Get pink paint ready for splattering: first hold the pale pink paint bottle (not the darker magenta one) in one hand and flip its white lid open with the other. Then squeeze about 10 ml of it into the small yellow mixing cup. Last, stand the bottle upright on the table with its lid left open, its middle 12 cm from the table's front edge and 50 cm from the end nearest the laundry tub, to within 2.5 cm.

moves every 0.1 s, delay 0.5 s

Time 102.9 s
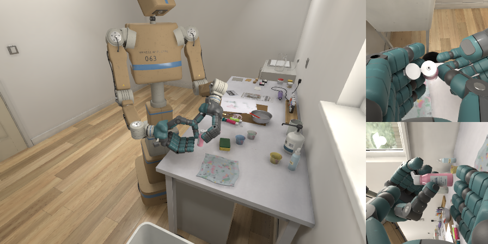C531 R507632442599502489499600503099t500436680i543561683m514561683r486561683l457561683e407616524 L525632439469570436410500544020t500532681i543486683m514486683r486486683l457486683e528611559

R500518501e502518495 L499518501e502518496
R500518501e501519495 L500518501e502518496
R499518501e501519495 L500519501e502519496
R499518501e501519496 L499518501e502519496
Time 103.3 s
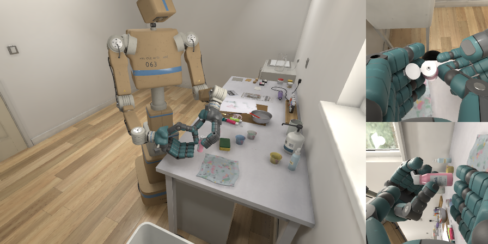C531 R507641442599502489499600503099t500436680i543561683m514561683r486561683l457561683e407625524 L525641439469570436410500544020t500532681i543486683m514486683r486486683l457486683e528620558

R499515501e501519496 L499514501e502518495
R500509501e501516496 L499508501e503515495
L500502501
hold
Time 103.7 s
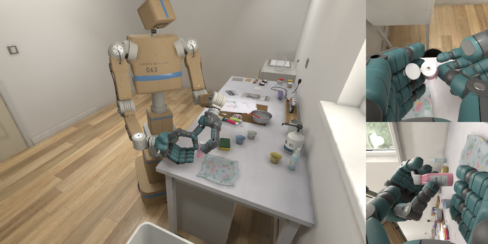C531 R508649442599502489499600503099t500436680i543561683m514561683r486561683l457561683e407634524 L525650439469570436410500544020t500532681i543486683m514486683r486486683l457486683e528629558

hold
hold
hold
R489485504499500501500
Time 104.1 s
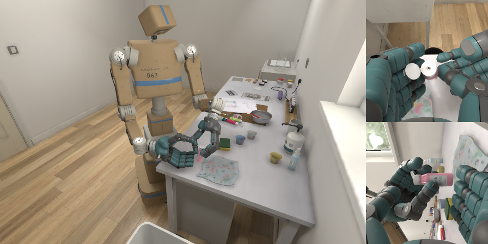C531 R507656442599502489499600503099t500436680i543561683m514561683r486561683l457561683e407643524 L525656439469570436410500544020t500532681i543486683m514486683r486486683l457486683e528638558

R481473506498499502500 L501498502500498501500t500485496i500506498m500512494r500506498l500506498
R487471505497498504500 L512492503500490508500t500488497i500505498m500511495r500505498l500505498
R500475501497497505500 L525486503501481516500t500490498i500504499m500509496r500504499l500504499
R514478497495496506500 L533484503501476521500t500491498m500508497
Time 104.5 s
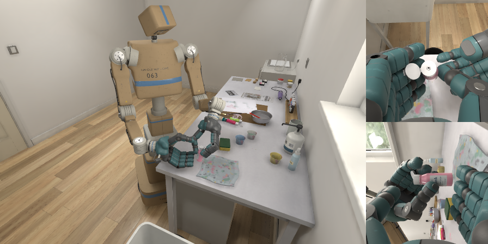C531 R507655442599502489499600503099t500436680i543561683m514561683r486561683l457561683e407643524 L525655439469570436410500544020t500532681i543486683m514486683r486486683l457486683e529638558

R522481496494495507500 L534484503500476522500t500492498i500503499m500507497r500503499l500503499
R525482495495495507500 L533484503500476521500m500506497
R524482495495496508500 L531483503500476521500t500493498i500503499r500503499l500503499
R523482495494496508500 L530484503499477521500r500502499
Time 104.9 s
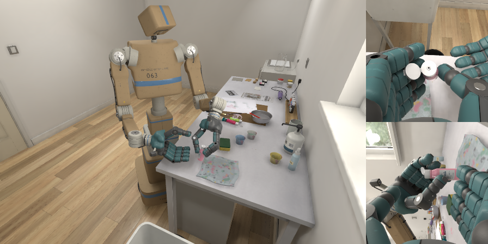C531 R503646443599506490494600500099t500436680i543561683m514561683r486561683l457561683e403644526 L528653440470568433406493534020t500532681i543486683m514486683r486486683l457486683e530638559

R523482495494496508500 L531487503498478522500m500505498
R524483495494496508500 L532489503497479523500t500493498
R524482495494496508500 L532491503496479523500
R524482495495496508500 L531492503494480524500i500502499l500502499
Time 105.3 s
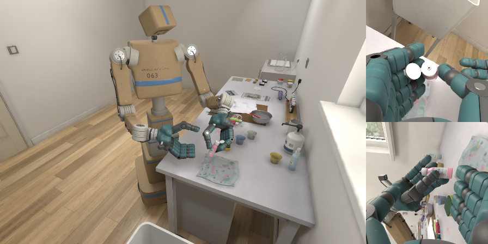C531 R512639441599516497484598492099t500436680i543561683m514561683r486561683l457561683e408640518 L543647440476560424408462500021t500533681i543485683m514485683r486485683l457485683e541638566

R523482494495496508500 L531492503493480524500
R523482495494496508500 L532493504493480524500
R523482495494496508500 L531492503493481524500
R523482495494496508500 L531494503493481524500t500494499
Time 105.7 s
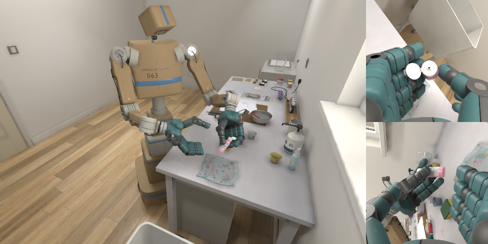C531 R523632439596528501473594481099t500436680i543561683m514561683r486561683l457561683e417633509 L558642441483550415431433474022t500533681i543485683m514485683r486485683l457485683e549636573

R523482495494496508500 L532495502493482524500
R524482495494496508500 L532498502492484525500
R524482495495496508500 L533499503490485526500
R523482496495496508500 L535501503489486527500
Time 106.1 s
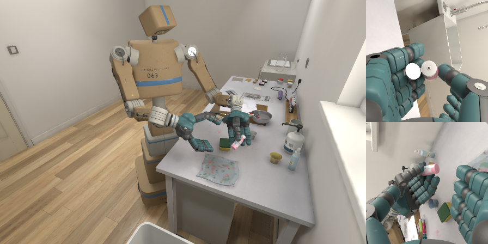C531 R534625436592540504463589472099t500436680i543561683m514561683r486561683l457561683e427623501 L572639442494537407469411467022t500533680i543485683m514485683r486485683l457485683e554636581

R522482496494496507500 L534502503489487526500
R521482495494496507500 L532502503490488524500
R520483496495497507500 L530502502490489523500
R513487499496498505500 L529502502490490523500
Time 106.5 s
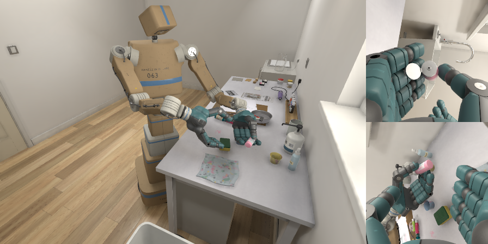C531 R545619433586551507455581462099t500436680i543561683m514561683r486561683l457561683e437609493 L587638442505525403513404475022t500533681i543485683m514485683r486485683l457485683e557635584

L529504502490491523500
L526505502491492521500
R495498503 L522505501493494518500
L520505502494496516500
